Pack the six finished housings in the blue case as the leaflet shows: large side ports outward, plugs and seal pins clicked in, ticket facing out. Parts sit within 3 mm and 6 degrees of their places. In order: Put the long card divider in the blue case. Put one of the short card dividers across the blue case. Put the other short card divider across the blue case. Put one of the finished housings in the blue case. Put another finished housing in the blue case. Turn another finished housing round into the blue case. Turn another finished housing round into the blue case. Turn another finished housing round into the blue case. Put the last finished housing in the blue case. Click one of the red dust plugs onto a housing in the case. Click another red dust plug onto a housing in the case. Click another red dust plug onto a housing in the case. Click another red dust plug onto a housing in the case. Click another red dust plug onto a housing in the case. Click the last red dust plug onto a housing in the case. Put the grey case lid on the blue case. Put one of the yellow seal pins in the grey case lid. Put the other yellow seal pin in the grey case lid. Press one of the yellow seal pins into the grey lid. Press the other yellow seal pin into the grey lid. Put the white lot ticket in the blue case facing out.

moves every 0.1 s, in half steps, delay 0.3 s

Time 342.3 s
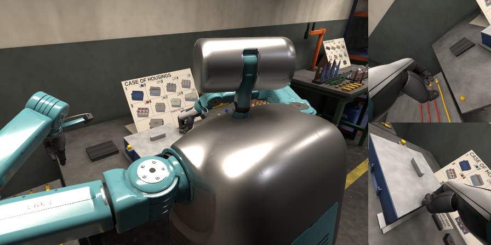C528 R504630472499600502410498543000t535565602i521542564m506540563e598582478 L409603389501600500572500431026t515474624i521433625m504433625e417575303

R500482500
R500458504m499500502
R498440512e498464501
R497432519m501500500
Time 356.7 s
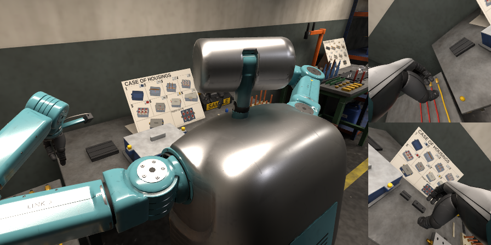C528 R539599489499600500443499582050t516514624i521579625m504579625e626569466 L409603390501600500572499431026t515474624i521433625m504433625e417575303

hold
hold
hold
hold
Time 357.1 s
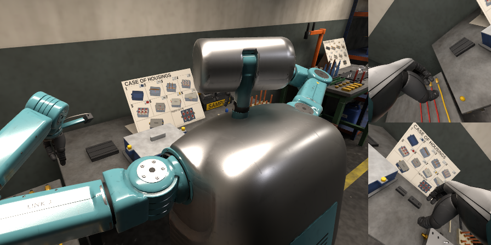C528 R542599491500600500443500582050t516514624i521579625m504579625e627570465 L409603390501600500572499431026t515474624i521433625m504433625e417575303

hold
hold
hold
hold
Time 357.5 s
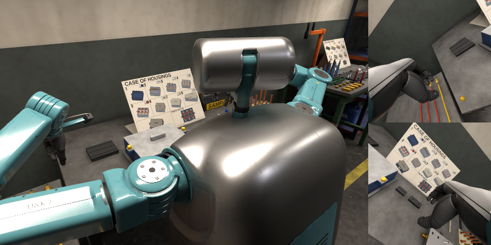C528 R542599491500600500443500582050t516514624i521579625m504579625e627570465 L409603390501600500572499431026t515474624i521433625m504433625e417575303

hold
hold
hold
hold
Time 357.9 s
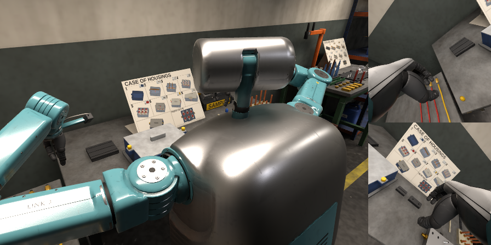C528 R542599491500600500443500582050t516514624i521579625m504579625e627570465 L409603390501600500572499431026t515474624i521433625m504433625e417575303

done
